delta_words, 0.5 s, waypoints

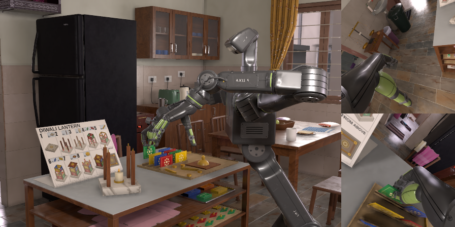R -127 463 2167, 0 100 0, -76 0 65, 0, tips 15 41 125, 23 54 126, 7 55 125, -10 40 64, -22 39 57. L 16 248 1234, -1 100 0, 100 1 -4, 96, tips 15 12 123, 21 -106 124, 4 -106 125, -13 -107 122, -28 -104 102. Base. Camera 574, 0 12 99, 100 -1 0

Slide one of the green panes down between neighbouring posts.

R left 13 up 70 near 107 ccw 15 tipleft 1t501510497i499495498m499496498r500500495l501500497 L right 1 tipaway 0 B500500500
